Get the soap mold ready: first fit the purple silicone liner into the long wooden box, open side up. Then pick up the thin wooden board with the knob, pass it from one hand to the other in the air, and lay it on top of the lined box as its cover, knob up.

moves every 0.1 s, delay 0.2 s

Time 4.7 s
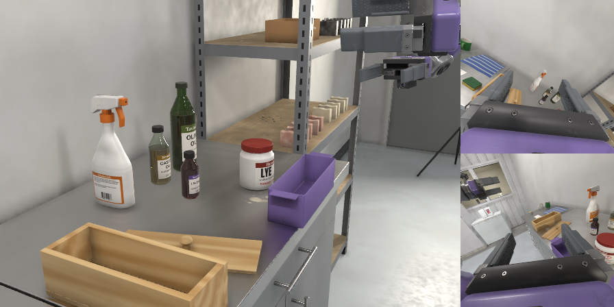C519 R584545504424507435436510576094e681491528 L540512410408507538533464587094e667493397

hold
L500504505499502500500
L500509514496506500500
L500515522494510500500
L501519528492513500500
L501521531491515500500
L501522533491516500500
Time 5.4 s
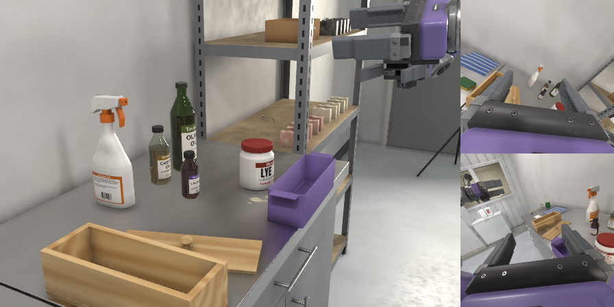C519 R584545504424507435436510576094e681491528 L540517417412510547543470585094e665492395

L501523533491516501500
L502523533491515501500
L502522532491515500500
L502522532491516500500
L502523532491516500500
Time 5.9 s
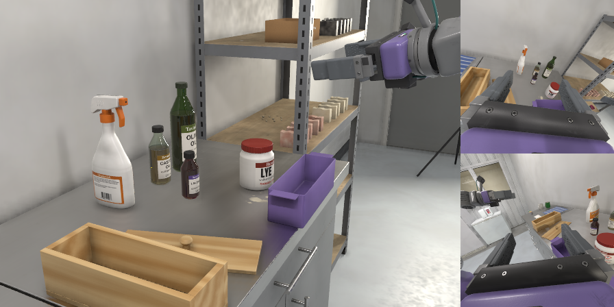C519 R584545504424507435436510576094e681491528 L541529436430520568567485573094e653490392

L502523532491515500500
L502523531490515500500
L503523531490515500500
L503523531491515500500
L502523530491516500500
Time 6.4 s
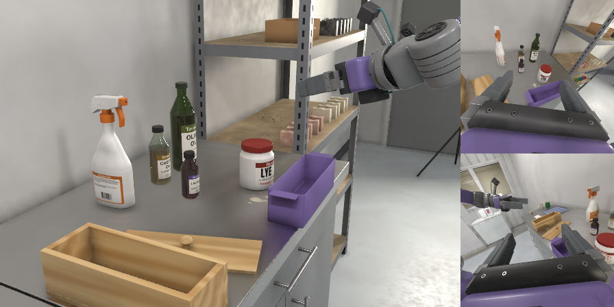C519 R584545504424507435436510576094e681491528 L542542453453534581586496551094e637489392

L502523530491516500500
L503523530491515501500
L503523529491515501500
L503523529491515500500
L502523529491515500500
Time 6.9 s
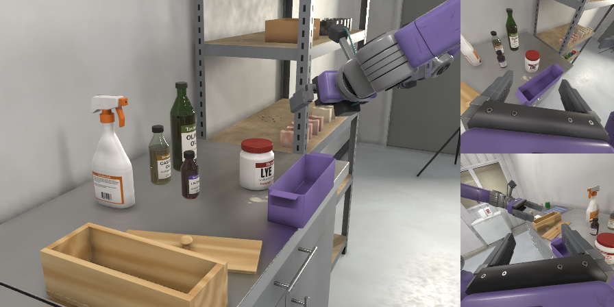C519 R584545504424507435436510576094e682491528 L543555470478548585597504524094e619490396

L502523529491515500500
L502523529490515500500
L502522529490515501500
L502522528491515501500
L502523527491515500500
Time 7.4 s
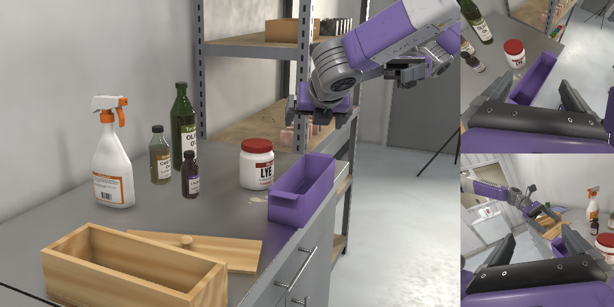C519 R584545504424507435436510576094e682491528 L544568487502563577600505493094e601495405

L502523527491515500500
L502523528491515500500
L501528525492513501500
L501534519493511501500
L501532512496507500500
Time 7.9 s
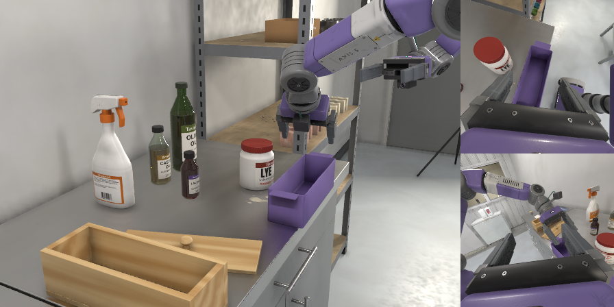C519 R584545504424507435436510576094e682491528 L545581502523576561593502463094e586504421

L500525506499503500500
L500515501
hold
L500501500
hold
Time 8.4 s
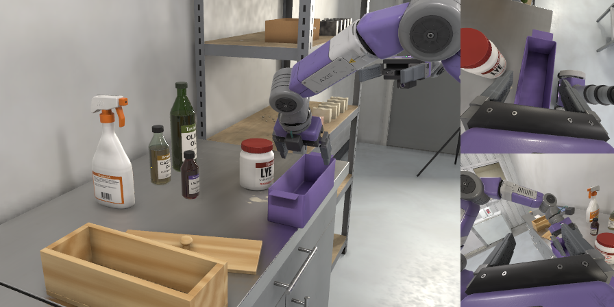C519 R584545504424507435436510576094e682491528 L546594507528579555589500455094e579513431

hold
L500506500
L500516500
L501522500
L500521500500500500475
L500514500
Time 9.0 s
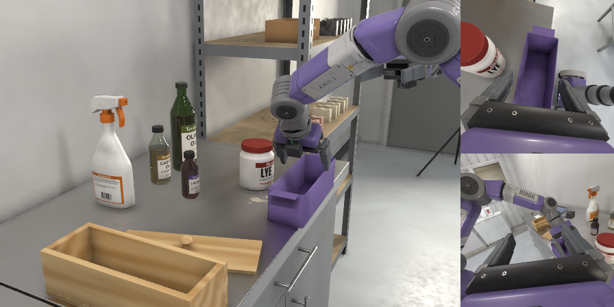C519 R584545504424507435436510576094e681491528 L546598507527579555589500455094e578514431

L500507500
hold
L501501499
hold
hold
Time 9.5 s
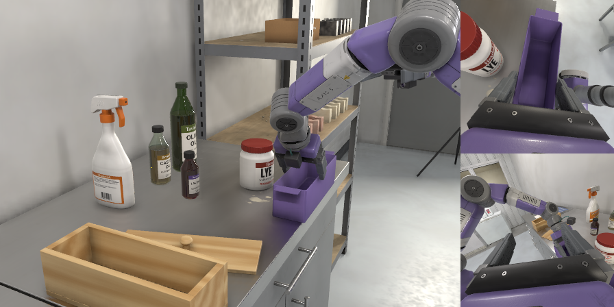C519 R584545504424507435436510576094e681491528 L545604507527579556590501455076e576517432

hold
hold
L501488498
L501473498
L500458499
L500450500
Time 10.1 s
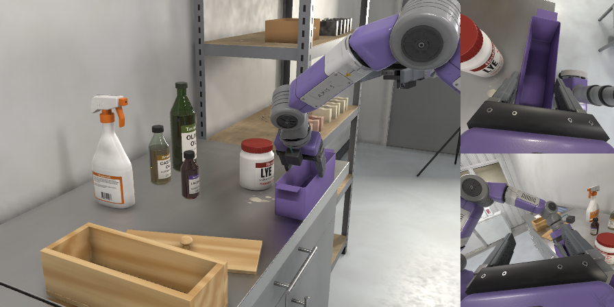C519 R584546504424507435436511576094e681491528 L546600507527579556589500455071e576516432

L498446498500499500500
L494447494500497500500
L486453484500492500500
L478462475500488500500
L472477468500485500500
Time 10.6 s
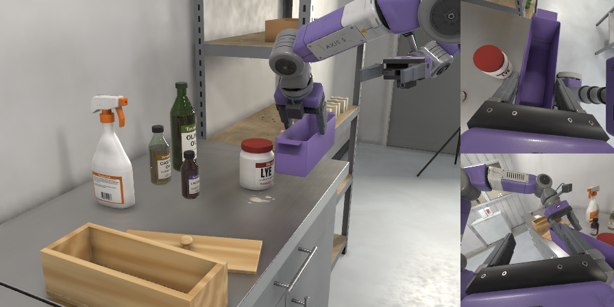C519 R584545504424507435436510576094e681491528 L544573505525579556591500459071e585506428

L468490464501483500500
L466499462501482500500
L466503461500481500500
L467504461500481500500
L467504460500482500500
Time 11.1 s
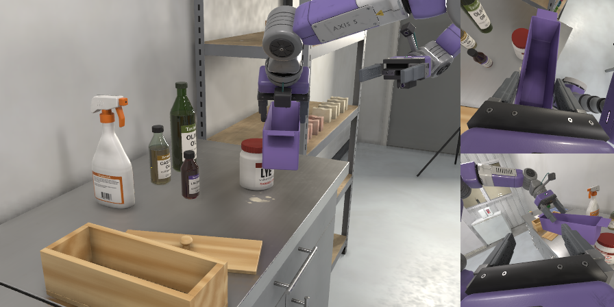C519 R584545504424507435436510576094e681491528 L529565488509579561599500486071e589502419

L466504460500482500500
L466504461500482500500
L467504461500482500500
L467504460500482500500
L467504460501482500500
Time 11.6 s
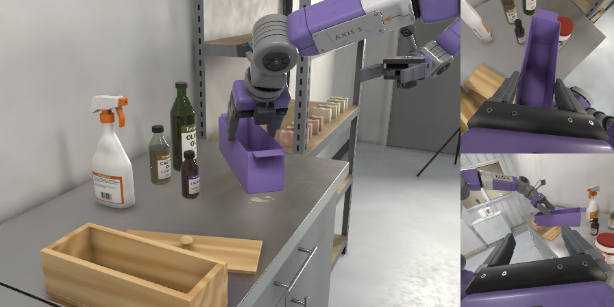C519 R584545504424507435436510576094e681491528 L508568463485579559597500525071e588503413

L466504459500482500500
L467504459500481500500
L467504460500481501500
L467504459500482501500
L467504458500482500500
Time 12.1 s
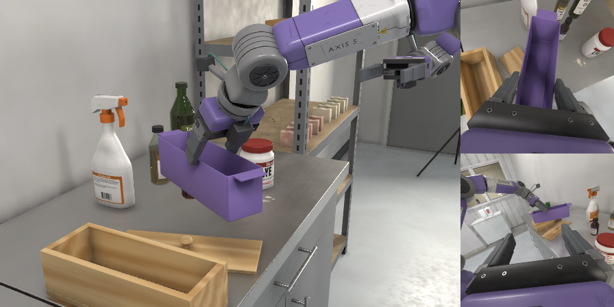C519 R584545504424507435436510576094e681491528 L490570440465579550582499557071e584507409

L468504459500482500500
L468504460500482501500
L470504461500483501500
L473505466500485500500
L482509477500489500500
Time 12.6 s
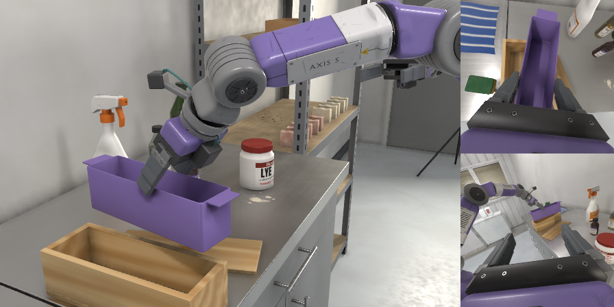C519 R584545504424507435436510576094e682491528 L472573417450579535557500582071e576516408

L491513488500494501500
L497508496
hold
L500499500
hold
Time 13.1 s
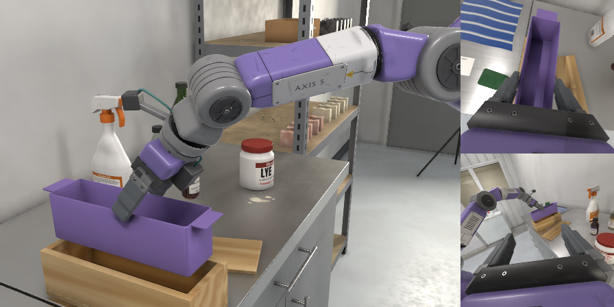C519 R584545504424507435436510576094e681491528 L465577408445579528546500589071e570525407

L500500500
L500506500
L500512500500500501500
L501513500
L501510500
L500510500
L500514500
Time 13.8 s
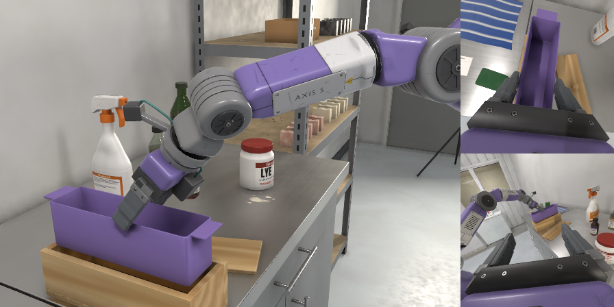C519 R584546504424507435436510576094e681491528 L465582408445579528546501589071e570525407

L500520500
L500524500
L500524500
L501520500
L501514500
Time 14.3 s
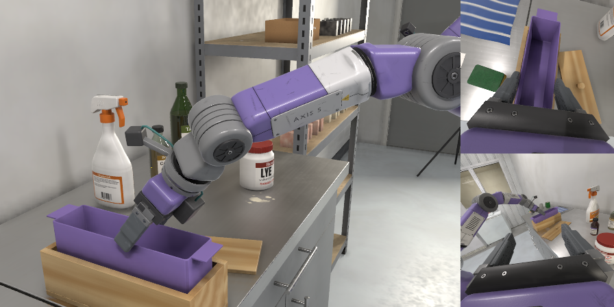C519 R584546504424507435436510576094e681491528 L465592408445579528546501589071e569528406

L500508500500500500523
L500504500
hold
hold
hold
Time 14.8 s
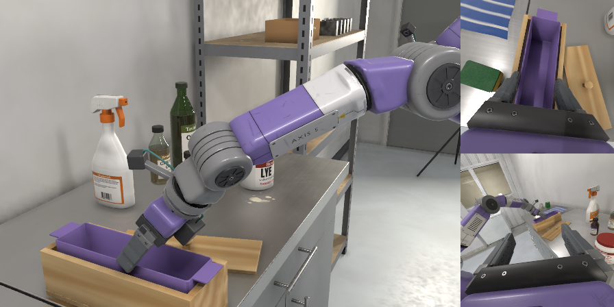C519 R584545504424507435436510576094e681491528 L465599408445579528546501589071e568530406

L500501500
hold
hold
hold
L502487503500499500500
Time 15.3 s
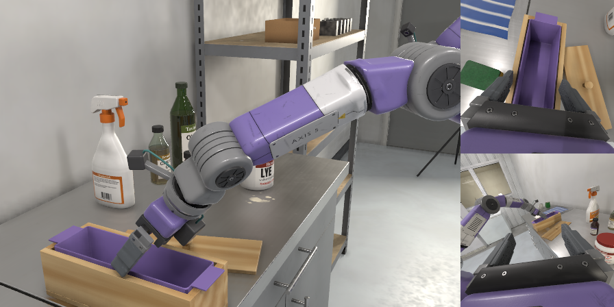C519 R584545504424507435436510576094e681491528 L465599408445579528546500589094e568530405

L505476508500498499462
L512482523499495496500
L520496538498492493500
L523506545497491493500
L524512545497490493500
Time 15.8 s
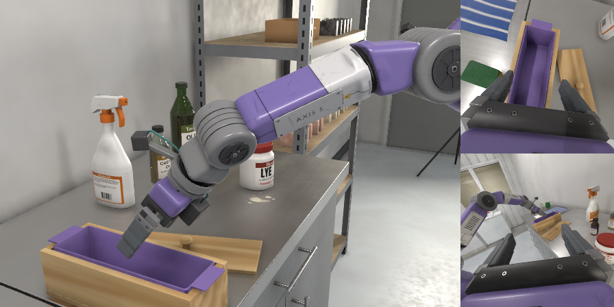C519 R584545504424507435436510576094e681491528 L468592413446580525542500591094e570524410

L524514545497490492500
L523516545497490492500
L516522540498491493500
L508527532498494495500
L499526519499496497500
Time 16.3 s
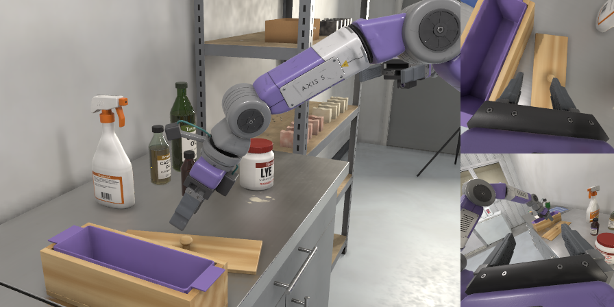C519 R584545504424507435436510576094e681491528 L480598438454588512524500597056e576516432

L495520509
L496511502
hold
hold
hold
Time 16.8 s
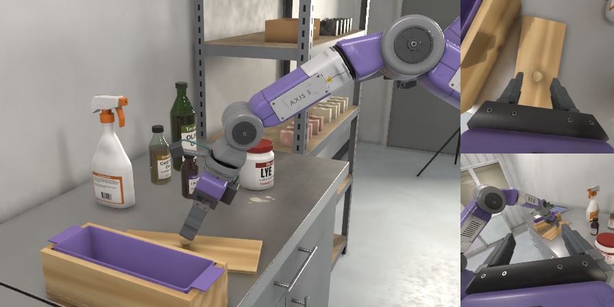C519 R584546504424507435436510576094e682491528 L481610448458590507517500598056e573524442

L496509501
L492519502
L491521502
L492517501500500500460
L495510501500500500460
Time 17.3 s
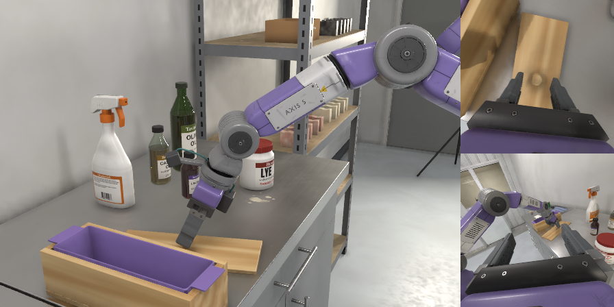C519 R584545504424507435436510576094e681491528 L479615448458590508518500598056e571528442

L498504500500500500460
hold
hold
L500500500500500500460
L500500500500500500470
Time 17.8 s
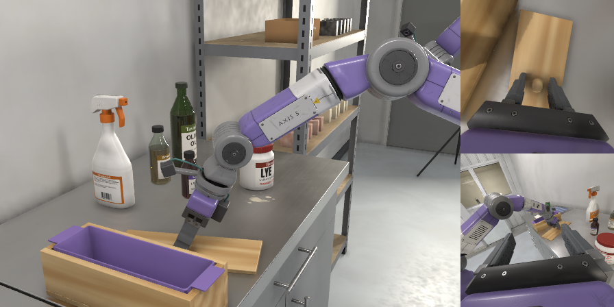C519 R584545504424507435436510576094e681491528 L477619449458590508518500598037e569533442

hold
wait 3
R496503495497500497460 L502488503
R491507490494499494460 L503474505
R487510486491498491460 L502460504
R484512483489498489460 L502454502
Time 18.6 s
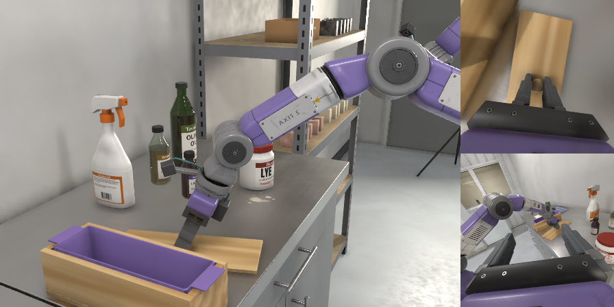C519 R583546503424507435436513576094e681491528 L477617449458591508518500598025e569531442

R483513481489499488473 L503450498
R483513480488499488500 L506450493500501500500
R483513481488499488500 L511453487
R482513481488498488500 L516458481500502500500
R482513481488498488500 L519465477
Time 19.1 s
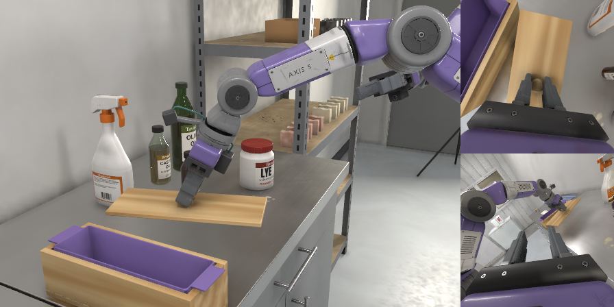C519 R575553494428509431439541568044e668493532 L479592449458590508518500598025e576519441

R483513480488499488500 L520474476500502499500
R483513481488499488500 L517483480
R483512481489498488500 L512490485499501500500
R482513481489498488500 L506496492
R482513481488499488500 L502499498
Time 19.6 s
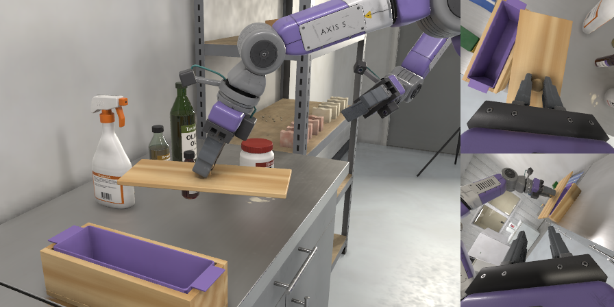C519 R565560483433508426450568553044e653499535 L489575437459591509521499598025e586505433

R483512481488499488500
R483512482488499488500
R483512481488498488500
R482513481488498488500
R482513481488499488500
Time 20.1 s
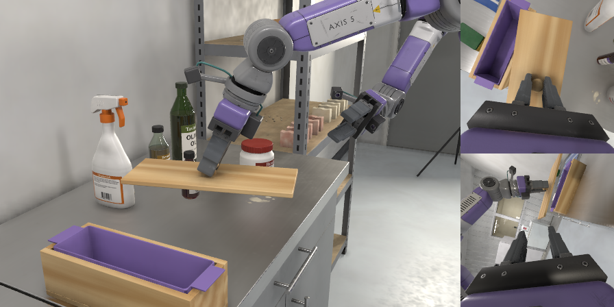C519 R555567472437507423467588534044e638507535 L491574435458591509522500598025e588504432

R482512481488499488500
R482512481488498488500
R482512479489498489500
R479510475491499491500
R478507473493500493500
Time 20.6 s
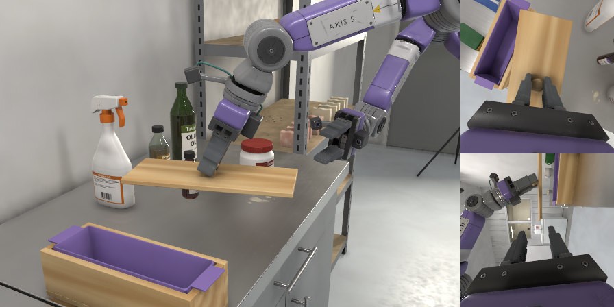C519 R545574461441502419489599511044e624518534 L491574435458590509522500598025e588504432

R482504476497500496500
R488501484499500499500
R495500492
hold
hold
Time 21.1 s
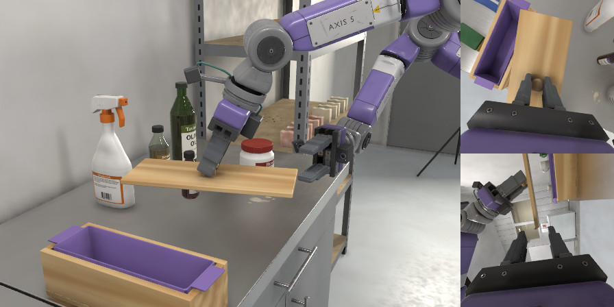C519 R535577448443500418500600500044e614527527 L491574435458591509522500598025e588504432

hold
R494499492
R488499484
R487499481
R487499482e491505485
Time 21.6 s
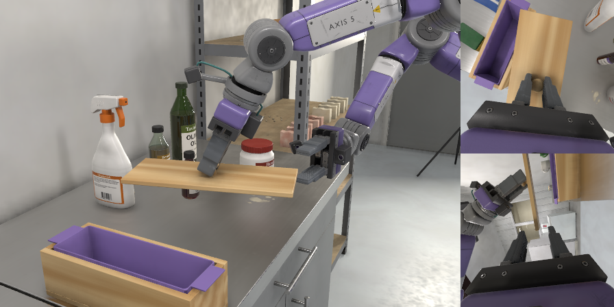C519 R533577445443500418500600500044e613527526 L491574435458590509522501598025e588504432

R490500485e493504486
R492500489500500499460
R495500494499500499460
R498499497500500500460
hold
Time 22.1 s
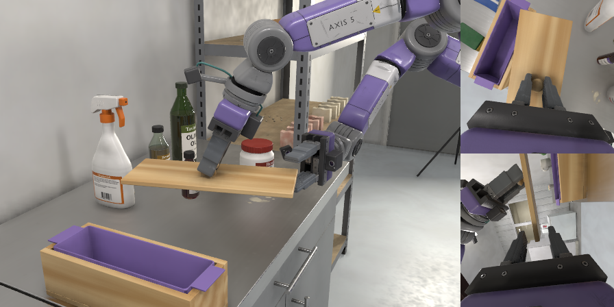C519 R527577437443500418501600500044e609530519 L491574435458591509522500598025e588504432

R500500500500500500460
R500500500
hold
hold
hold
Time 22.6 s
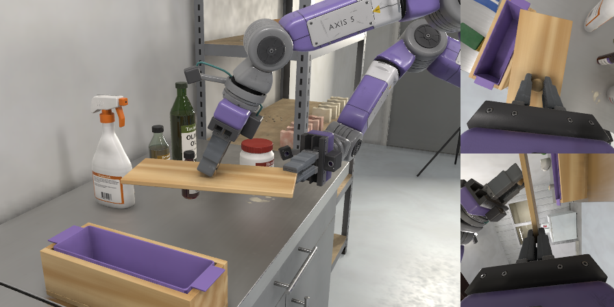C519 R526577437443500418501600500009e609531518 L490574435458591509522500598025e588504432

hold
hold
L500500500500500500515
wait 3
R500500500500500501500
R500499500
L503494499
L508482498
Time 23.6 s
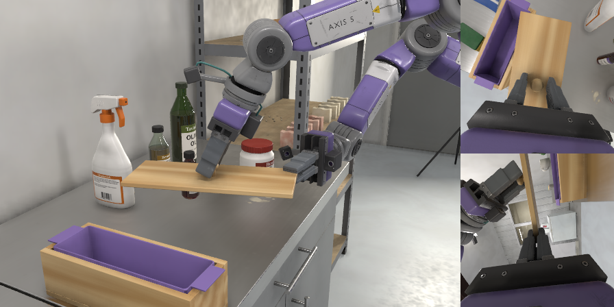C519 R527577436443500418501600500008e609531518 L490574435459591509522500598040e588504432

L509472490500500500540
L504468477500500500540
R497501495500501501500 L496472465500500500540
R490504486500503500500 L487479457500500500540
R483507477500505500500 L483484456500500500540
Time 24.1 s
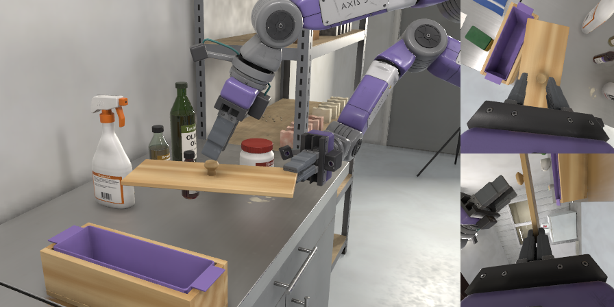C519 R527577437443500418501600500008e609531518 L493563430458590509522500598040e592500428

R478509470500506501500 L483487458500500500540
R476510466500507501500 L486489465500500500527
R475510464500508501500 L490492475
R475510463500508501500e490521457 L494496485
R475511463500508501500e494522454 L498498494
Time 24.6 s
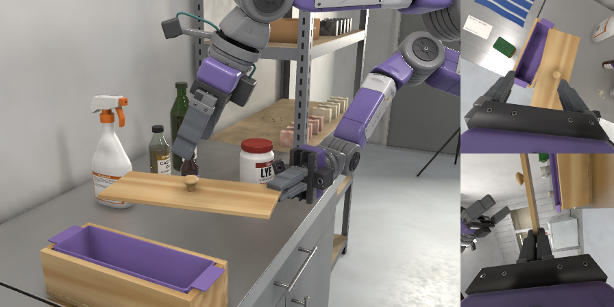C519 R517581423435500424501600500008e603538507 L486554408458591509522500598094e583507418

R476512466500508501500
R480515472501507500500
R486516480501505500500
R492516490500503501500
R497512497 L500500500
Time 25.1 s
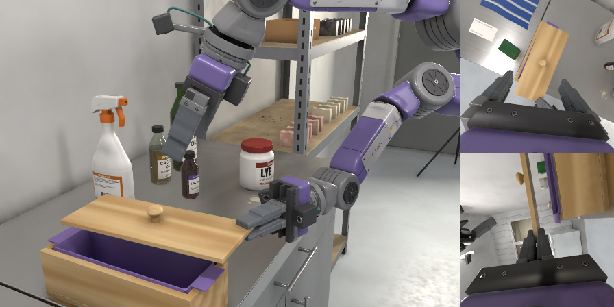C519 R504588404425501434501600500008e600552484 L484553404458590509522500598094e581509416

hold
R500500500
hold
hold
R500504501
